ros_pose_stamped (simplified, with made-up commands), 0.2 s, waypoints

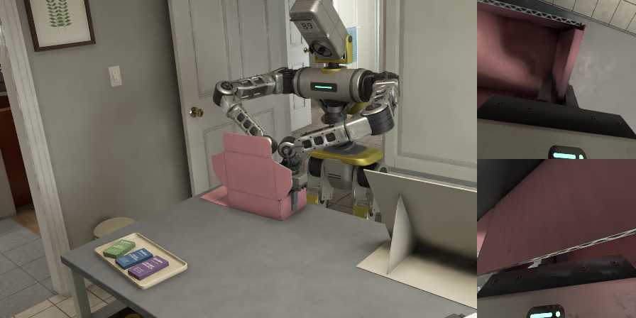R 483 -106 883, 54 -17 -83, 28 96 -1, 2. L 463 94 889, 0 -2 -100, -3 100 -2, 17. Base. Camera 1630 1031 1561, -67 -67 -31, -68 72 -9
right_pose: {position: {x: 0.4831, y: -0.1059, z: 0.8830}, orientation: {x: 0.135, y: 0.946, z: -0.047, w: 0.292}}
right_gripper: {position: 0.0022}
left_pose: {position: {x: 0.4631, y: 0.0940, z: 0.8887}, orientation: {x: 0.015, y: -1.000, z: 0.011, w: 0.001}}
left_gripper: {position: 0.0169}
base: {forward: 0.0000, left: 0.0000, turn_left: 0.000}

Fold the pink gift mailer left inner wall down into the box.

right_pose: {position: {x: 0.4844, y: -0.1090, z: 0.8750}, orientation: {x: 0.139, y: 0.944, z: -0.043, w: 0.296}}
right_gripper: {position: 0.0000}
left_pose: {position: {x: 0.4644, y: 0.0968, z: 0.8852}, orientation: {x: 0.010, y: -1.000, z: -0.002, w: 0.002}}
left_gripper: {position: 0.0092}
base: {forward: 0.0001, left: -0.0002, turn_left: 0.000}
